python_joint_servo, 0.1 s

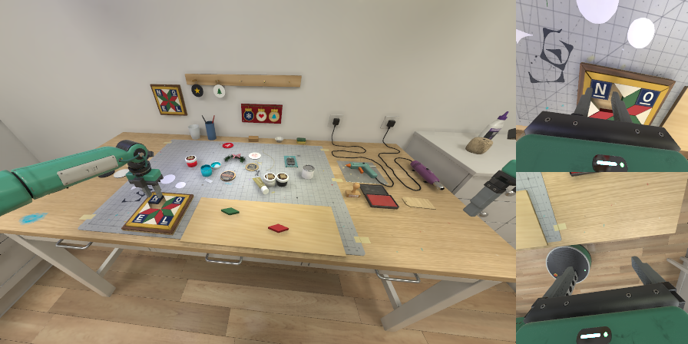R joints 100 90 -75 113 -80 113 -155, 408 -524 263, 0 0 -100, 0 -100 0, 110. L joints 91 59 -101 82 -88 80 -160, 643 457 46, 0 0 -100, -6 -100 0, 37. Torso joints 621. Base. Camera 141 3 562, 79 3 -61, 3 -100 0
right.servo_j([1.746, 1.569, -1.313, 1.971, -1.396, 1.970, -2.705])
right.gripper.move(0.110)
left.servo_j([1.589, 1.022, -1.758, 1.426, -1.536, 1.399, -2.800])
left.gripper.move(0.037)
torso.move(0.621)
base.move(0.000, 0.000, 0.000)

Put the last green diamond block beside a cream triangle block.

left.servo_j([1.617, 1.010, -1.745, 1.490, -1.535, 1.436, -2.628])
